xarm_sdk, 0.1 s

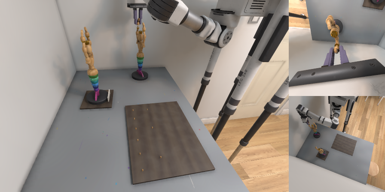R 629 -227 351, 0 -1 -100, 92 38 -1, 18. Base. Camera 679 697 495, -9 -79 -60, -100 9 3
arm.set_servo_cartesian([628.7, -227.5, 350.5, -179.7, 0.2, 112.4])
arm.set_gripper_position(136)
base.move(0.0, 0.0, 0.0)

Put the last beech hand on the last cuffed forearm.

arm.set_servo_cartesian([628.1, -226.7, 336.5, -179.7, 0.3, 112.4])
arm.set_gripper_position(82)
base.move(0.0, 0.1, 0.0)
